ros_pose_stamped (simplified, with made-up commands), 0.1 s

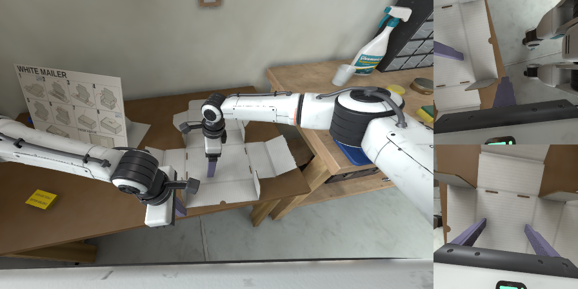R 488 20 16, -1 10 -99, 100 8 0, 110. L 289 98 52, 1 -14 -99, -100 -7 0, 0. Base. Head -1 53. Camera 142 -2 572, 60 -1 -80, -2 -100 0
right_pose: {position: {x: 0.4883, y: 0.0200, z: 0.0159}, orientation: {x: -0.679, y: -0.732, z: -0.035, w: 0.037}}
right_gripper: {position: 0.1101}
left_pose: {position: {x: 0.2895, y: 0.0980, z: 0.0515}, orientation: {x: 0.730, y: -0.680, z: 0.051, w: 0.048}}
left_gripper: {position: 0.0000}
base: {forward: 0.0000, left: 0.0000, turn_left: 0.000}
head: {pan: -0.022, tilt: 0.924}

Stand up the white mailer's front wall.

right_pose: {position: {x: 0.4874, y: 0.0191, z: 0.0060}, orientation: {x: -0.679, y: -0.732, z: -0.036, w: 0.038}}
right_gripper: {position: 0.1104}
left_pose: {position: {x: 0.2915, y: 0.0980, z: 0.0515}, orientation: {x: 0.730, y: -0.679, z: 0.050, w: 0.048}}
left_gripper: {position: 0.0002}
